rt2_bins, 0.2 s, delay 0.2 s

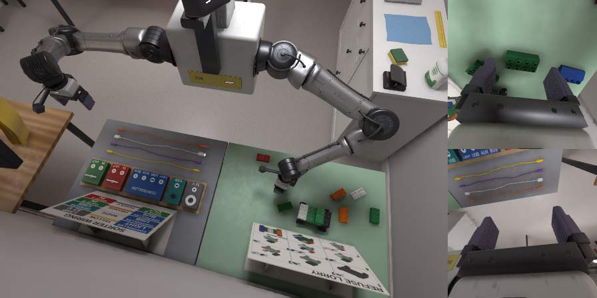R 316 -449 435, 0 0 -100, 0 -100 0, 94. L 332 340 57, 0 0 -100, -96 29 0, 84. Camera 689 230 1110, -40 -16 -90, -23 97 -7

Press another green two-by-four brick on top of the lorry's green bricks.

0 128 128 128 128 128 128 0 128 128 118 128 128 128 118
